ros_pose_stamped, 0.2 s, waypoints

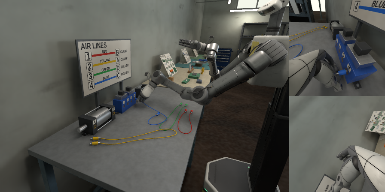R 590 -163 456, 74 65 17, 66 -75 3, 104, tips 9 -10 133, 25 112 135, 7 113 135, -11 113 131. L 814 221 40, 58 -17 -80, 4 -97 24, 7, tips 17 -33 121, 20 -64 123, 7 -49 67, -11 -47 60. Base. Camera 308 1232 490, 39 -86 -35, -91 -42 1
right_pose: {position: {x: 0.5899, y: -0.1628, z: 0.4564}, orientation: {x: -0.598, y: -0.237, z: -0.720, w: 0.260}}
right_gripper: {position: 0.1037}
right_thumb: {thumb_x: 0.0088, thumb_y: -0.0099, thumb_z: 0.1331}
right_index: {index_x: 0.0249, index_y: 0.1123, index_z: 0.1349}
right_middle: {middle_x: 0.0065, middle_y: 0.1127, middle_z: 0.1353}
right_ring: {ring_x: -0.0114, ring_y: 0.1131, ring_z: 0.1313}
left_pose: {position: {x: 0.8135, y: 0.2212, z: 0.0404}, orientation: {x: 0.946, y: 0.056, z: 0.300, w: 0.110}}
left_gripper: {position: 0.0071}
left_thumb: {thumb_x: 0.0169, thumb_y: -0.0330, thumb_z: 0.1212}
left_index: {index_x: 0.0196, index_y: -0.0637, index_z: 0.1226}
left_middle: {middle_x: 0.0070, middle_y: -0.0490, middle_z: 0.0672}
left_ring: {ring_x: -0.0115, ring_y: -0.0473, ring_z: 0.0597}
base: {forward: 0.0000, left: 0.0000, turn_left: 0.000}

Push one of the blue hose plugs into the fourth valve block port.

right_pose: {position: {x: 0.5898, y: -0.1628, z: 0.4565}, orientation: {x: -0.599, y: -0.238, z: -0.719, w: 0.259}}
right_index: {index_x: 0.0249, index_y: 0.1122, index_z: 0.1349}
right_ring: {ring_x: -0.0114, ring_y: 0.1130, ring_z: 0.1314}
left_pose: {position: {x: 0.8078, y: 0.2210, z: 0.0405}, orientation: {x: 0.946, y: 0.056, z: 0.299, w: 0.110}}
left_gripper: {position: 0.0079}
left_thumb: {thumb_x: 0.0169, thumb_y: -0.0340, thumb_z: 0.1222}
left_index: {index_x: 0.0186, index_y: -0.0667, index_z: 0.1236}
left_middle: {middle_x: 0.0070, middle_y: -0.0480, middle_z: 0.0712}
left_ring: {ring_x: -0.0115, ring_y: -0.0453, ring_z: 0.0637}
base: {forward: -0.0002, left: 0.0000, turn_left: 0.000}
